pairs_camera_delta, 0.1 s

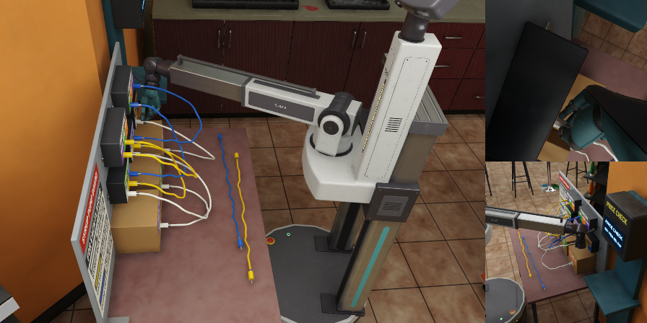R -422 -177 1840, -20 92 -34, -2 34 94, 8, tips 11 35 122, 23 58 122, 2 58 124, -8 29 64, -17 31 57. Base. Camera 2095, 6 -74 -66

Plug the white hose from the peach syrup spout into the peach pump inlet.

position x=+3 y=+1 z=+1 rotation rx=+0.0 ry=-0.2 rz=+0.1 grip=-8 thumb thumb_x=+7 thumb_y=+26 thumb_z=-12 index index_x=-2 index_y=-13 index_z=-4 middle middle_x=+3 middle_y=-16 middle_z=-8 ring ring_x=+0 ring_y=+0 ring_z=-1 little little_x=+0 little_y=+0 little_z=+1
